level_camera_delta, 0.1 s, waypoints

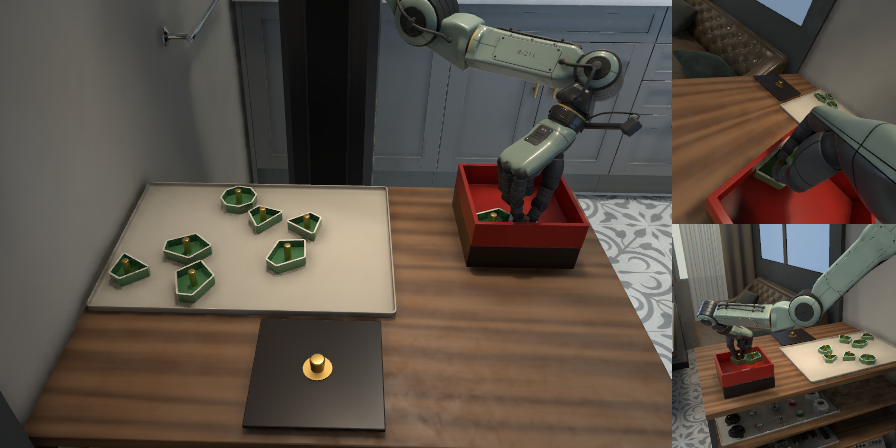R 338 609 799, 1 99 -17, -93 -5 -35, 1, tips 20 41 149, 22 69 150, 8 54 76, -13 52 68. Camera 707, 0 62 79, 100 0 0

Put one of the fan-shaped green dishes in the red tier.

R500502500500500500501t500499500i500500499m500499501r500500500
